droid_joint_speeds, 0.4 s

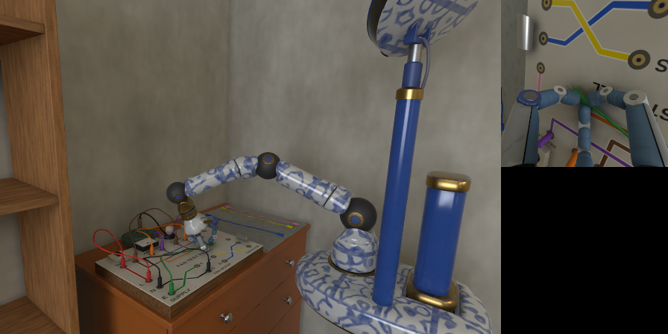R joints -7 63 45 64 -53 95 -20, 547 172 945, -15 -45 -88, 27 84 -48, 12, tips 0 -16 131, 11 6 133, -11 6 133. Torso joints 573. Base. Camera -158 940 1439, 55 -81 -18, -82 -57 4

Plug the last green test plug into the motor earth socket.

[0.00, 0.00, 0.00, 0.00, 0.00, 0.00, 0.00, 1.00, 0.000, -0.003, -0.004, -0.011, -0.008, -0.009, 0.013, -0.009, -0.010, 0.000, 0.000, 0.000, 0.000]
